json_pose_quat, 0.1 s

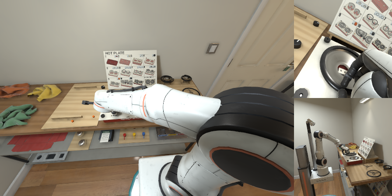R 458 319 72, 3 10 -99, 98 -19 1, 0, tips 24 52 155, 26 78 156, 9 64 89, -14 61 79, -31 59 72. Base. Head -5 45. Camera 22 150 621, 70 -6 -71, -9 -100 0
{"arm": {"position": [0.458, 0.319, 0.072], "rotation": [0.031, -0.770, -0.635, -0.045], "gripper": 0.000, "thumb": [0.024, 0.052, 0.155], "index": [0.026, 0.078, 0.156], "middle": [0.009, 0.064, 0.089], "ring": [-0.014, 0.061, 0.079], "little": [-0.031, 0.059, 0.072]}, "base": [0.000, 0.000, 0.000], "head": [-0.087, 0.787]}

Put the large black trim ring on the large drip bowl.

{"arm": {"position": [0.459, 0.319, 0.070], "rotation": [0.025, -0.770, -0.635, -0.051], "thumb": [0.025, 0.053, 0.154], "index": [0.027, 0.077, 0.156], "ring": [-0.015, 0.061, 0.080], "little": [-0.030, 0.059, 0.073]}, "head": [-0.087, 0.784]}
